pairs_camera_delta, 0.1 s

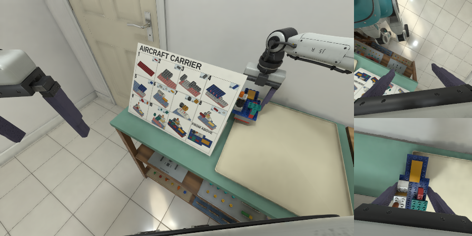R 314 -66 619, 0 65 76, 87 37 -32, 95. L -274 31 303, 0 64 77, -100 7 -6, 128. Base. Camera 496, 0 -64 -77

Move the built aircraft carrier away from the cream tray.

R: position x=-35 y=-23 z=+23 rotation rx=+0.5 ry=+0.3 rz=+0.4 grip=-13 | L: position x=+0 y=+0 z=+0 rotation rx=+0.0 ry=+0.0 rz=+0.0
